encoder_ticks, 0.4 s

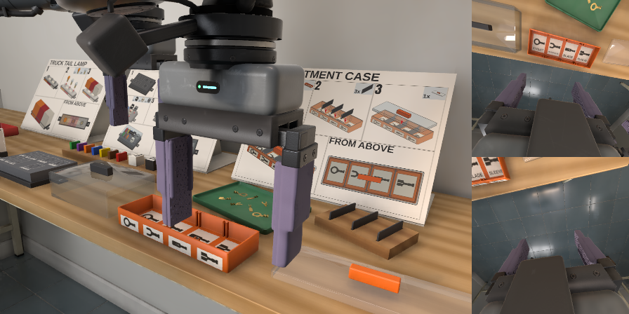R joints -27 14 -9 125 53 -100 -39, 252 -300 156, 0 0 -100, 0 -100 0, 94. L joints 11 -7 -44 92 11 -105 34, 388 -57 192, 0 0 -100, 0 -100 0, 94. Torso joints 678. Base. Camera 45 -441 281, 81 52 -27, 55 -83 2
1737,2204,1947,3474,2655,911,1608,94,2175,1971,1543,3099,2177,850,2432,94,678,0,0,2048

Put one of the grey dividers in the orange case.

1742,2205,1944,3472,2654,910,1613,94,2177,1972,1546,3099,2176,849,2430,94,678,18,13,2064
